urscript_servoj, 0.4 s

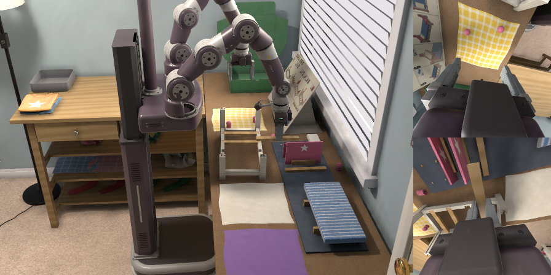R joints -1 42 2 111 0 24 5, 452 -184 927, 1 0 -100, -9 -100 0, 19. L joints 18 16 17 119 1 28 -108, 362 286 993, 0 -1 -100, -100 -1 0, 94. Torso joints 752. Base. Camera 50 -1794 1876, 6 86 -50, 100 -8 -2
servoj([-0.0093, 0.7317, 0.0420, 1.9349, 0.0055, 0.4181, 0.0908]) # right
rq_move(204) # right
servoj([0.3153, 0.2847, 0.2932, 2.0821, 0.0089, 0.4858, -1.8825]) # left
rq_move(0) # left
set_torso([0.752])
set_base([0.000, 0.000, 0.0000])

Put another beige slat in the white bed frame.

servoj([-0.1506, 0.6047, 0.1295, 2.1513, 0.0040, 0.2523, 0.2494]) # right
rq_move(255) # right
servoj([0.3157, 0.2850, 0.2934, 2.0817, 0.0103, 0.4851, -1.8841]) # left
